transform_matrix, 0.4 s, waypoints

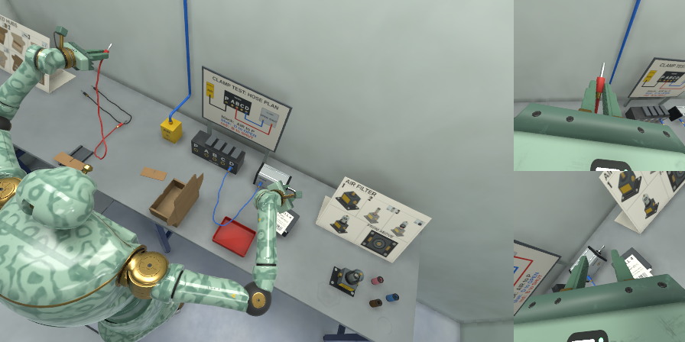R 559 -510 1175, 74 -29 -60, -55 -78 -30, 42. L 620 371 1377, 94 -17 -31, -20 -98 -7, 13. Base. Camera -12 -457 2064, 55 10 -83, 42 -89 17
right matrix: 0.383 -0.548 0.743 0.559 -0.551 -0.782 -0.293 -0.510 0.741 -0.297 -0.602 1.175; gripper: 0.042
left matrix: 0.288 -0.202 0.936 0.620 -0.123 -0.977 -0.173 0.371 0.950 -0.065 -0.306 1.377; gripper: 0.013
base: 0.000 0.000 0.000

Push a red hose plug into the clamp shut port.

right matrix: 0.383 -0.548 0.743 0.559 -0.551 -0.782 -0.292 -0.510 0.741 -0.297 -0.601 1.175
left matrix: 0.194 -0.228 0.954 0.655 -0.091 -0.973 -0.214 0.305 0.977 -0.046 -0.210 1.343; gripper: 0.000
